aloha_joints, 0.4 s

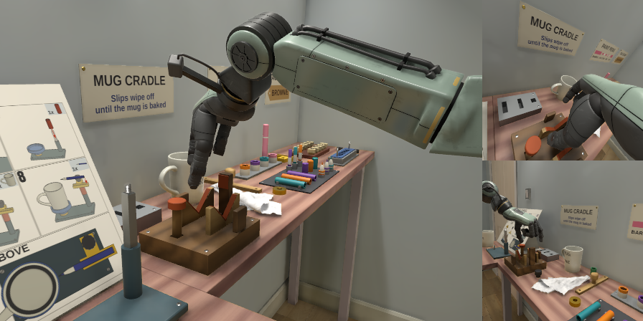R joints 37 9 99 -26 -68 56, 511 -411 136, 27 -12 -96, 3 -99 13, 53, tips 20 7 149, 19 106 150, 8 52 89, -14 48 79. Torso joints 749. Base. Camera 513 215 299, -13 -96 -23, -99 13 3
[0.653, 0.149, 1.729, -0.449, -1.190, 0.976, 0.46, 0.020, 0.007, 0.149, 0.019, 0.106, 0.150, 0.008, 0.052, 0.089, -0.014, 0.048, 0.079, 0.749, 0.000, 0.000, 0.000]

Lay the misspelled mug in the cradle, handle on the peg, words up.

[0.758, 0.158, 1.622, -0.521, -0.941, 1.255, 0.68, 0.020, -0.012, 0.149, 0.019, 0.124, 0.149, 0.008, 0.052, 0.089, -0.014, 0.048, 0.079, 0.749, 0.000, 0.000, 0.000]
